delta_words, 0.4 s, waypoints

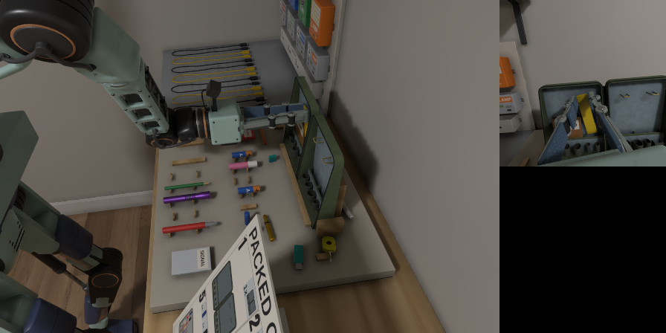R 82 439 635, 99 0 14, 14 -18 -97, 25. Base. Camera 618, -2 68 73, 100 4 0

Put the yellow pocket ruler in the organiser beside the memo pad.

R down 5 away 5 tipaway 0 close 5 B500500500
